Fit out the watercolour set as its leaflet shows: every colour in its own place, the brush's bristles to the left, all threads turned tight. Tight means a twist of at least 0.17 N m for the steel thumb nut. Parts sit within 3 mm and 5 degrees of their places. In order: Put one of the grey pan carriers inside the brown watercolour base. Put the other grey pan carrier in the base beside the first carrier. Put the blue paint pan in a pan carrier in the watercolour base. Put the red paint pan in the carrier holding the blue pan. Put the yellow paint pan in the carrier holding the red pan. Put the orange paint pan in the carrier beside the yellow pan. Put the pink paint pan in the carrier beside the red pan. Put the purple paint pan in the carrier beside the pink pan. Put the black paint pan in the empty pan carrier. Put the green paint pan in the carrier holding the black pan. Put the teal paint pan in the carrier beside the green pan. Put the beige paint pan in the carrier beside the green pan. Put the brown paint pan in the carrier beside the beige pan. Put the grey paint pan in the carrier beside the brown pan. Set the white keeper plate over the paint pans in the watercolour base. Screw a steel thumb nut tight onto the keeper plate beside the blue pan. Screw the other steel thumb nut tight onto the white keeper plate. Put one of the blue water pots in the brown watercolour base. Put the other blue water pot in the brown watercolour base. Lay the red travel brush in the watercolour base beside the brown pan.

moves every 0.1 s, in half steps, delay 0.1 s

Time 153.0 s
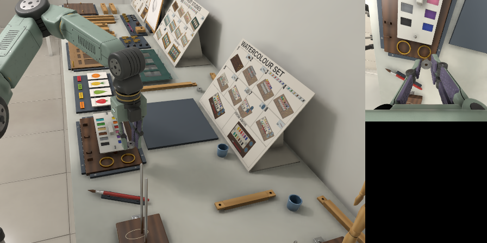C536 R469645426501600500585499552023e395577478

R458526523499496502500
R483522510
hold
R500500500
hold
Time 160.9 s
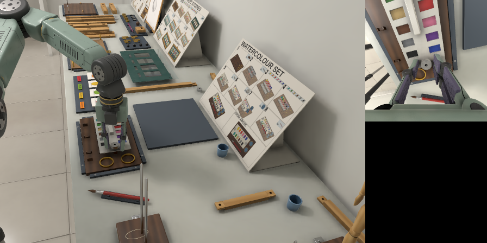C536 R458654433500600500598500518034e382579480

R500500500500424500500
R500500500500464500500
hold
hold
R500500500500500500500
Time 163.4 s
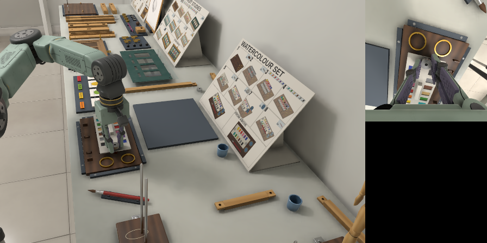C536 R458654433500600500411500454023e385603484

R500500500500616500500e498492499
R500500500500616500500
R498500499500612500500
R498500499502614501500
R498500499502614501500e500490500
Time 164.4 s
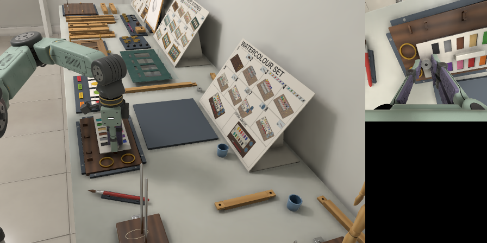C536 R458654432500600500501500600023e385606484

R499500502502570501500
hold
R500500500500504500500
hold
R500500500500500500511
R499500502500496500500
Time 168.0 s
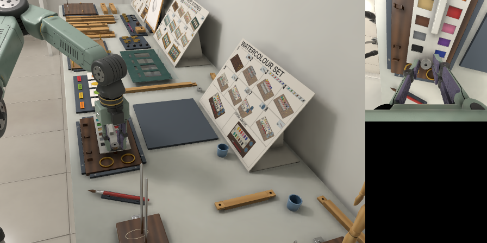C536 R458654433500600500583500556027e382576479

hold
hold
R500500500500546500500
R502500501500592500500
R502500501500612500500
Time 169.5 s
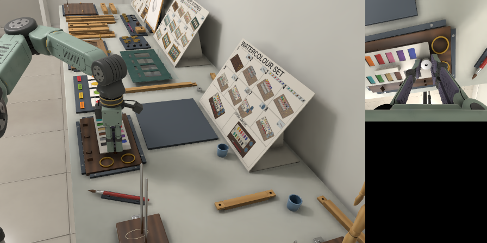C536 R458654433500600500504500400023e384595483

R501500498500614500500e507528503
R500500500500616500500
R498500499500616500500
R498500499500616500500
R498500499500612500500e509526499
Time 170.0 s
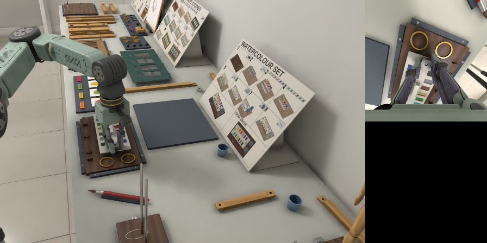C536 R458654433500600500416500446023e385602484

R500500500500614500500
R500500500500616500500e498488499
R500500500500616500500
R498500499500614500500
R500500500500616500500
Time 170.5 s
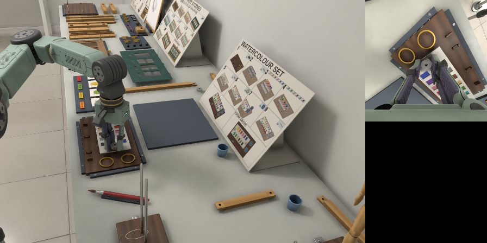C536 R458654433500600500410500543023e385604484

R500500500500614500500e496484500
R500500500500616500500
R500500500500616500500
R500500500500614500500
R500500500500606500500
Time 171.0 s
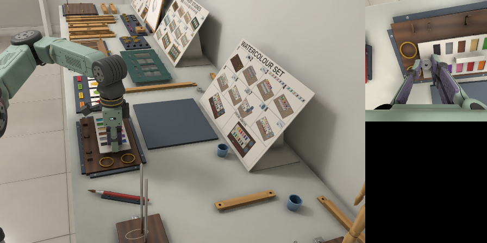C536 R458654433500600500491500600023e385605484

R500500500500570500500
hold
hold
hold
R500500500500498500511
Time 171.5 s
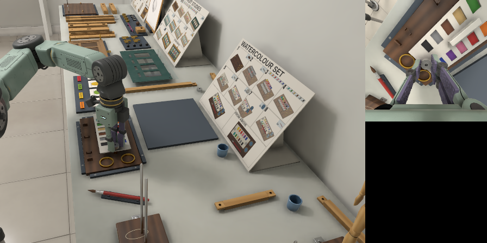C536 R458654433500600500541500591023e386608484

R500500500500486500500
R500500500500448500500
R500500500500408500500
R500498500500386500500
R500498500501382498500
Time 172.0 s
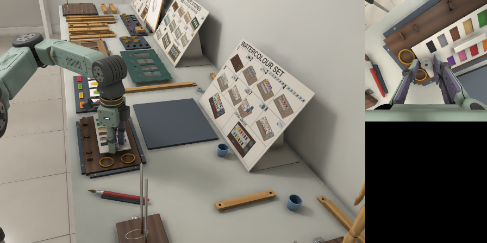C536 R458654433500600500508500600034e386606484

R500500500501382498500
R501500498498382499500
R500500500498382499500
R500500500500382500500
R500500500500382500500
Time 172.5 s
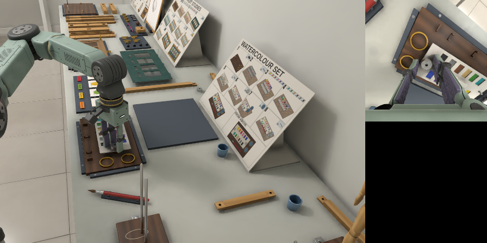C536 R458654432500600500417500556034e384599484

R502500501500382500500
R502500501500382500500
R500500500500382500500
R500500500498384499500
R500500500498388499480
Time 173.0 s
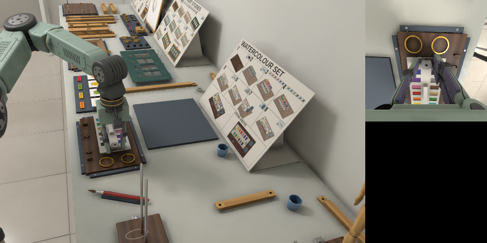C536 R459654432500600500410500456034e384591483

R500498500500424500500
R500500500500466500500
hold
hold
hold
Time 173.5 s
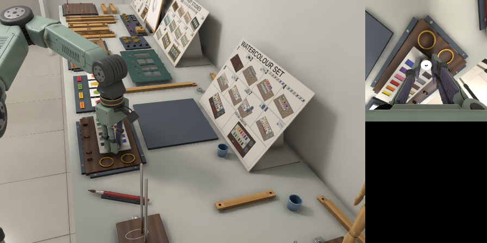C536 R459654433500600500448500415024e383586482

hold
hold
R498500499500542500500
R498500499500584500500
R498500499500602500500
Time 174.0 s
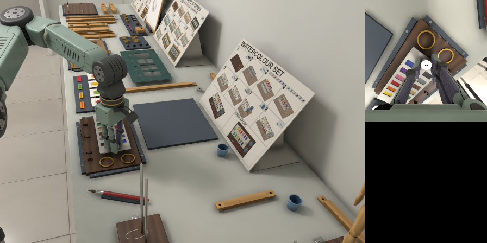C536 R459654433500600500439500421023e383587482

R498500499500602500500
R498500499500602500500
R500500500500606500500
R500500500500604500500
R500500500500604500500
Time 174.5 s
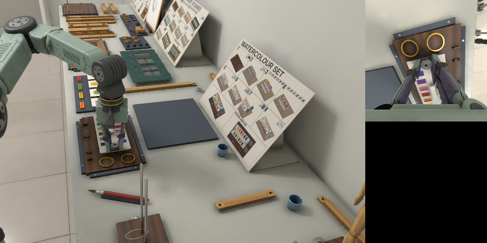C536 R458654432500600500400500500023e384594483

R499500502500604500500
R499500502501602498500
R500500500501590498500
R500500500500574500500
R500500500500554500500
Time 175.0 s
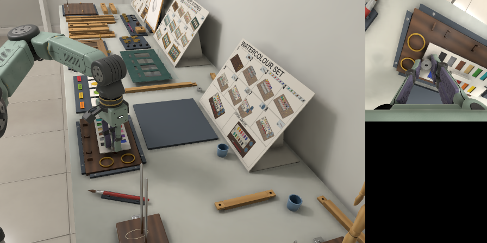C536 R458654432500600500438500578023e384601484

R502500501500540500500
R500500500500528500500
R500500500500518500500
R500500500500510500500
hold
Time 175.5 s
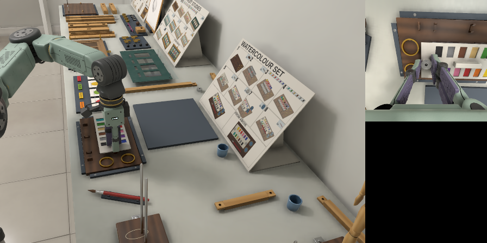C536 R458654433500600500467500594023e385603484

hold
R500500500500520500500
R500500500500536500500
R500500500500530500500
hold
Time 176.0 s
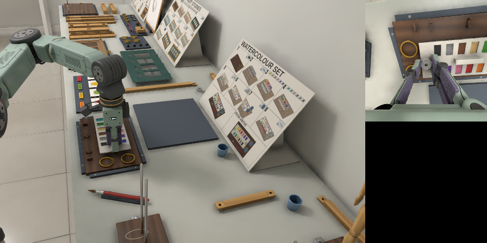C536 R458654433500600500480500598023e385603484

hold
R500500500500502500511
hold
hold
hold
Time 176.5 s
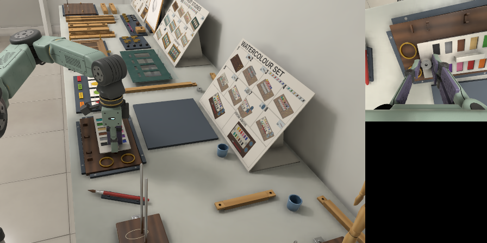C536 R458654433500600500485500599030e385604484

R500498500
R500482500
R504464502500496500500
R516456513500480500500
R532462527500462500500
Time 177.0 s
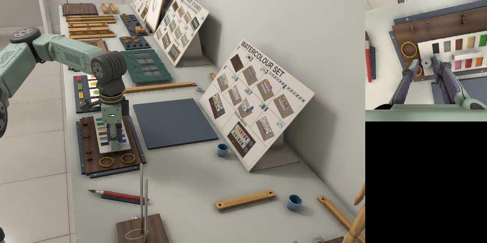C536 R458651433500600500484500599034e385602484

R555474545500442500500
R569486557500430500504
R576492562500424500500
R577494565500420500500
R576492562501422498500
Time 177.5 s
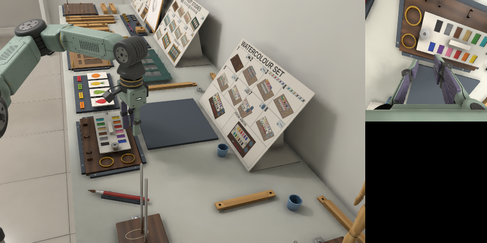C536 R473644444500600499437500578038e392595483

R576492562503422499500
R573494559503428499500
R566496554503434499500
R548496540501452498500
R532496527501472498500
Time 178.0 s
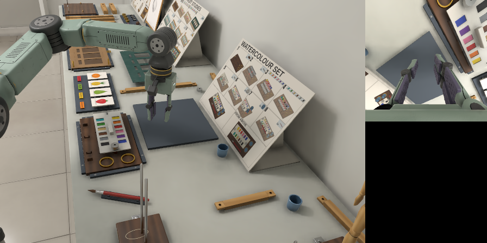C536 R492642459499600500403499523038e405590481

R516500513
hold
hold
hold
B500500501
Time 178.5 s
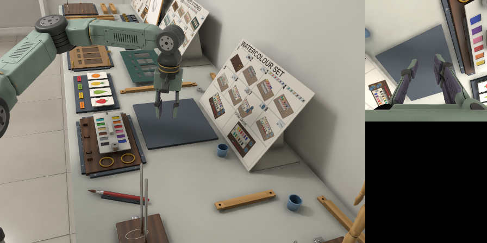C536 R496642463500600500401500511038e408590480

R500500500500498500500 B507497510
B521491526
R502502501500500500500 B536485544
R504504502 B547481557
B550480561
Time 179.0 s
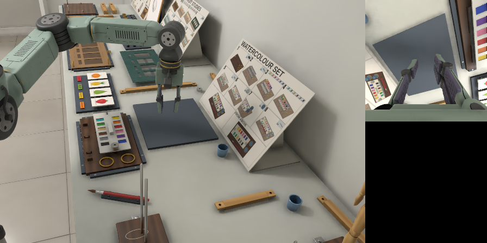C536 R498642473500600500400500503038e409590485

B547481558
B541484551
B529488536
B512495516
hold
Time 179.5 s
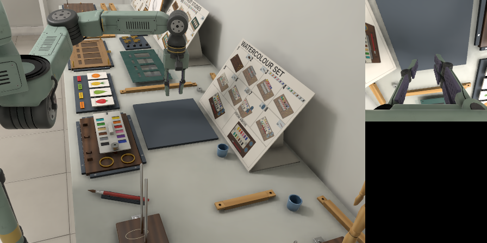C536 R501643502500600500401500484038e411590497

hold
hold
hold
hold
hold
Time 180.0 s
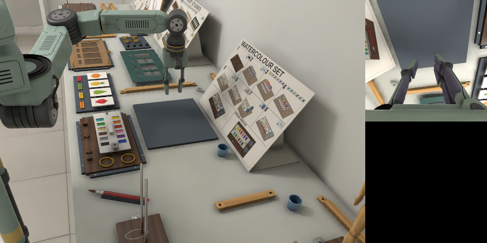C536 R500642503500600500401500484038e410590497

R504504524500482500500
R509508550500462500500
R515510578500440500500
R522512596500424500500
R536512604500412500500
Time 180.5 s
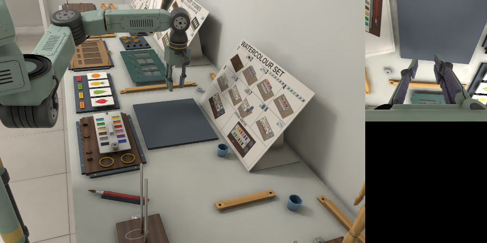C536 R503644515500600500412500453038e414590497

R551512598501412498500
R570508583503412500500
R586508569503412500500
R588516553503418500500
R578526543503426500500
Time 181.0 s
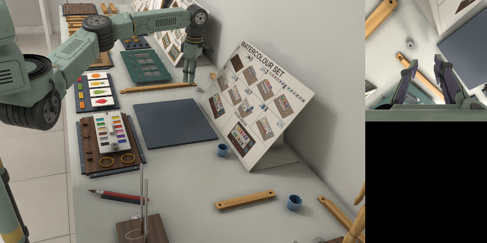C536 R519646537500600498470499405038e438592494

R555532530503442500500
R531534516503464500500
R511526509503482500500
R505510504503494500500
hold
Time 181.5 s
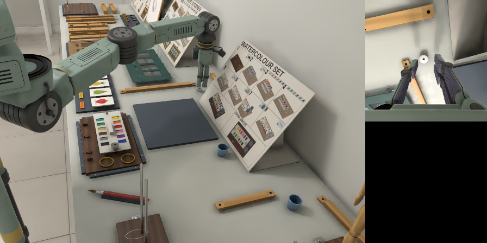C536 R529653542500600499507499400038e458598487

hold
hold
R498512506
R496522512
R497528510
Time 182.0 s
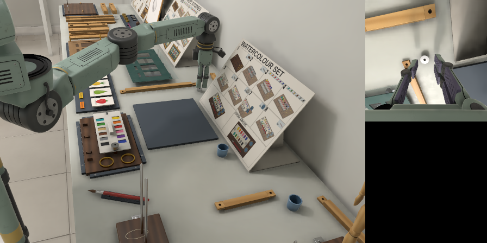C536 R529655543500600500507500400038e458598487

R500526503
R501526498
R500524500
R500516500
R500506500
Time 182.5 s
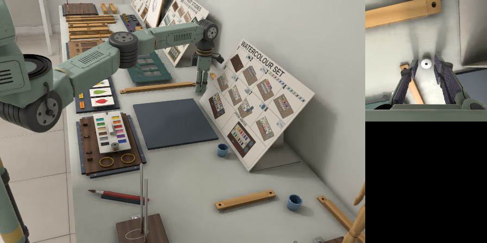C536 R529661544500600500507500400038e459602487

hold
hold
R500500500500500500479
hold
hold
hold
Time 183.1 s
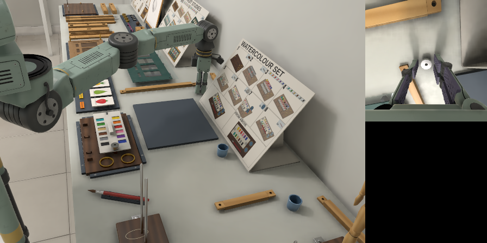C536 R529662544500600500507500400033e458602487

hold
hold
hold
R500500500500500500492
hold
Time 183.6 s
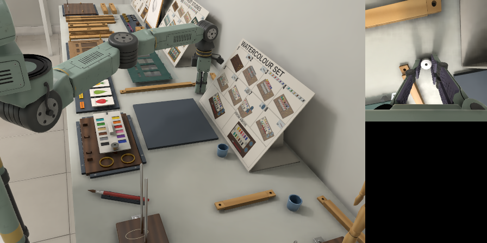C536 R529662544500600500507500400023e458602487

hold
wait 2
R500486500
R500468500500498500500
R495444496500482500500
R486432489500462500500
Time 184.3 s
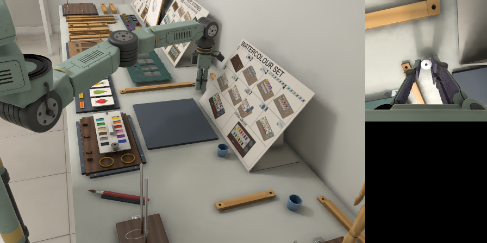C536 R529657544500600500509500400023e458601487

R466438476500448500500
R448456459500442500500
R432472447498436499500
R420484437497428500500
R413496432497424500500
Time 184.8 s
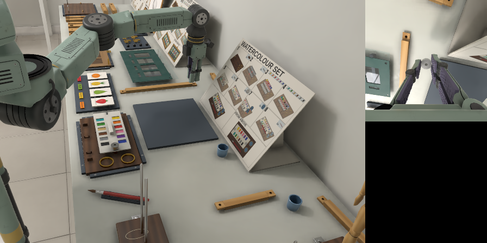C536 R517645535501600502556501417023e438591494

R409500429497420500500
R410500430496422499500
R410500430496422499500
R410500430497420500500
R413500430496422502500
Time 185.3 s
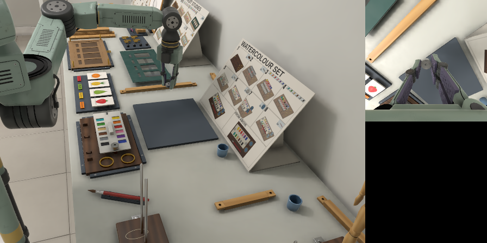C536 R493645517501600501596500473023e407583495

R410502427497420500500e403490475
R409500429497420500500e401506474
R412500431497422500500
R412500431497422500500e410504463
R413500432497422500500e411506458
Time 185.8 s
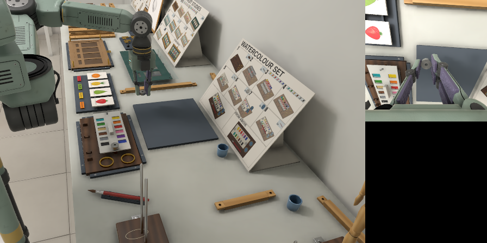C536 R470645499500600501590499543023e382579488

R412500431497422500500e412494447
R413500432497422500500
R419502434497428500500
R434508448497442500500
R454514464497462500500
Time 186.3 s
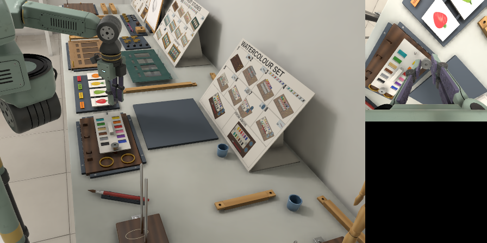C536 R447645482500600501544499590023e360576473

R476512482499480502500
hold
hold
hold
R500500500
hold
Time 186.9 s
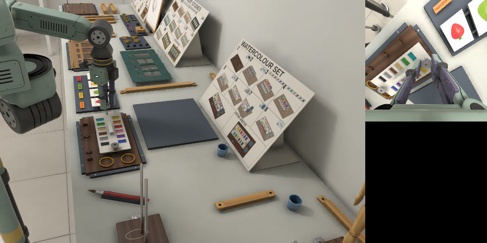C536 R443647478500600500532500595023e354574467

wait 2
R498512499
R497522498
R498520499
R500512500
R500510500
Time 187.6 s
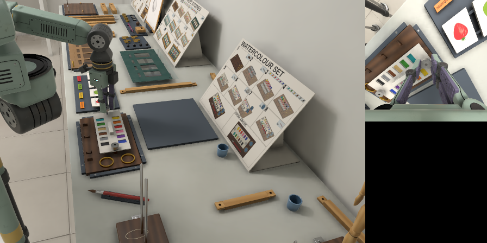C536 R442651478500600500532500595023e354575467

R500510500
R500510500
R498512499
hold
hold
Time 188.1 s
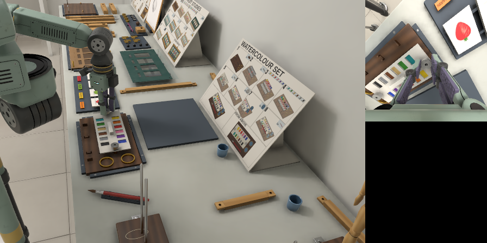C536 R442653478500600500532500595023e354576468

R500502500500546500490e492526507
R500502500500592500500
R500502500500612500500
R500502500500614500500
R499502502500614500500
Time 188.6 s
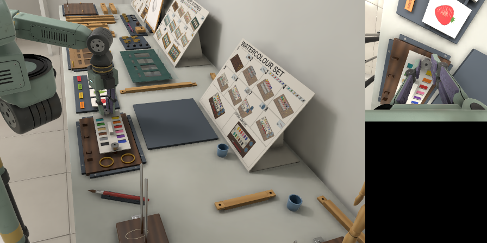C536 R442653478500600500581500559023e353582470

R499502502500614500500
R499502502500614500500e497544510
R499502502500614500500
R499502502500614500500
R499502502500614500500
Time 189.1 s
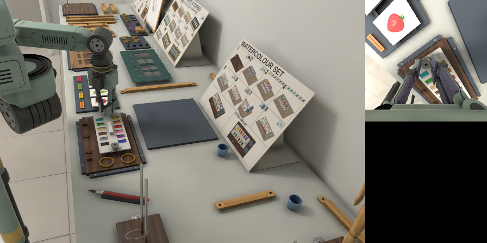C536 R442653478500600500592500462023e352592472

R502502501500614500500
R502502501500614500500
R502502501500614500500
R502502501500614500500e504534508
R502502501500616500500
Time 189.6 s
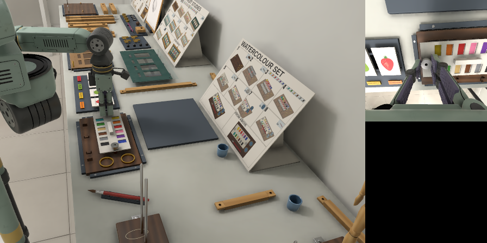C536 R443653478500600500516500401023e352600474

R502502501500614500500
R502502501501618498500e504508501
R502502501501616498500e500492497
R502502501500616500500
R502502501500612500500
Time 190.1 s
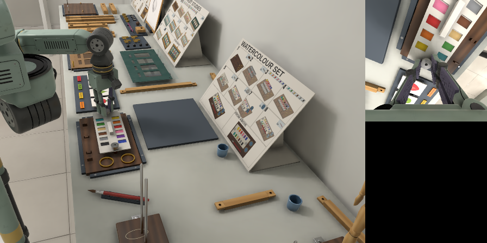C536 R443653478500600500423500436023e353604475

R502502501501612498500e503502500
R503502500501614498500e500486497
R503502500501616498500
R501502498500616500500
R501502498500616500500e500500500
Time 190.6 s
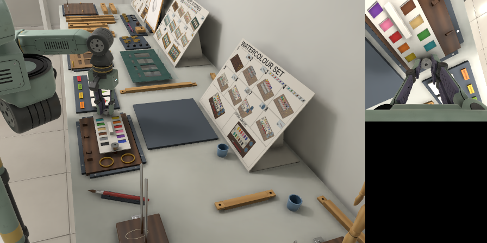C536 R443653478500600500405500531023e353604475

R500502500500614500500e500486497
R500502500500614500500
R501502498500606500500
R501502498500570500500
hold
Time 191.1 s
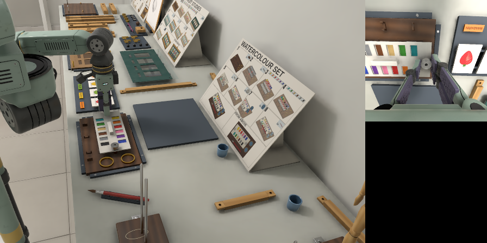C536 R442653478500600500472500596023e353606475

hold
hold
R500500500500500500500
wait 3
R501500498500496500511
R501502498500486500500
R501502498500446500500
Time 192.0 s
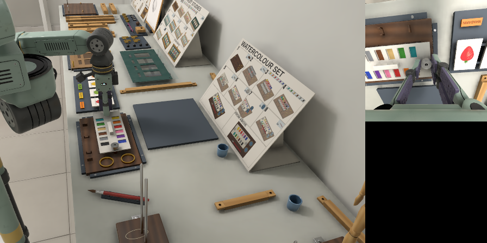C536 R443653478500600500476500597026e353606475

R500500500500404500500
R500500500500384500500
R499500502500376500500
R500500503500376500500
R500500503501376498500
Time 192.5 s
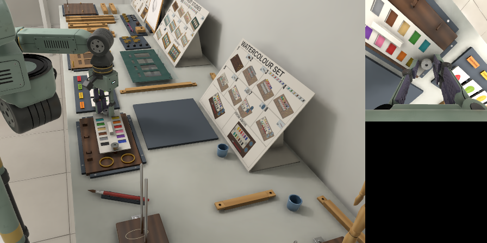C536 R443654478500600500410500543034e353601475

R500500500501376498500
R500500500498378499500
R500500500498380499500
R499500502500376500500
R500498500500378500500
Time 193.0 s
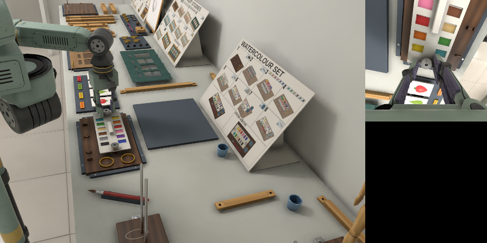C536 R443654478500600500421500438034e352592473

R499498502500378500500
R499500502500376500500
R500500500501380498500
R498500499501376498500
R498500499498376499500e502488494
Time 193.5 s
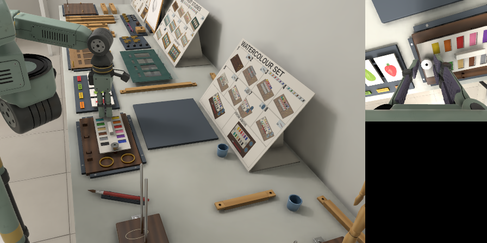C536 R443654478500600500519500402034e353582470

R499500502498378499500e500498497
R500500500500378500500e498496499
R498500499500376500500e503500500
R500500497500378500500e498498499
R500500500500378500500e500508503
